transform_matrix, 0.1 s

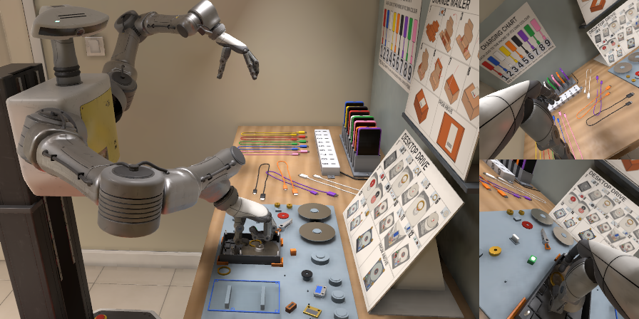R 543 -144 22, 5 1 -100, 98 20 5, 17, tips 16 27 122, 18 74 124, 7 47 80, -11 43 72. L 452 418 335, 0 0 -100, -100 0 0, 104, tips 9 10 133, 25 -112 135, 6 -113 135, -11 -113 131. Base. Camera 605 -1133 662, -9 92 -38, 100 9 -2
right matrix: -0.197 0.979 0.048 0.543 0.980 0.196 0.012 -0.144 0.002 0.049 -0.999 0.022; gripper: 0.017; thumb: 0.016 0.027 0.122; index: 0.018 0.074 0.124; middle: 0.007 0.047 0.080; ring: -0.011 0.043 0.072
left matrix: 0.001 -1.000 0.003 0.452 -1.000 -0.001 -0.002 0.418 0.002 -0.003 -1.000 0.335; gripper: 0.104; thumb: 0.009 0.010 0.133; index: 0.025 -0.112 0.135; middle: 0.006 -0.113 0.135; ring: -0.011 -0.113 0.131
base: 0.000 0.000 0.000

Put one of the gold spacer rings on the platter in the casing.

right matrix: -0.196 0.979 0.048 0.543 0.981 0.196 0.012 -0.144 0.002 0.049 -0.999 0.022; gripper: 0.011; thumb: 0.017 0.032 0.122; index: 0.018 0.069 0.124
left matrix: 0.001 -1.000 0.004 0.452 -1.000 -0.001 -0.001 0.418 0.001 -0.004 -1.000 0.335
